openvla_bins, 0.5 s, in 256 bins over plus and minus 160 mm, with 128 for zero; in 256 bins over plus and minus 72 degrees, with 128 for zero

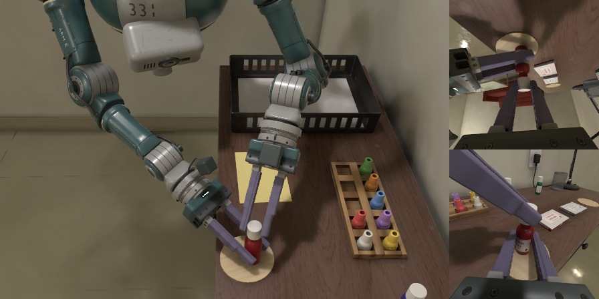R 53 174 730, 72 66 -21, -65 52 -56, 29. L 50 125 692, -26 96 -8, 94 23 -25, 24. Camera 658, 0 -73 -68

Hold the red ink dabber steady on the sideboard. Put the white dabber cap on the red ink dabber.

128 128 127 128 128 128 0 128 131 131 128 128 128 0
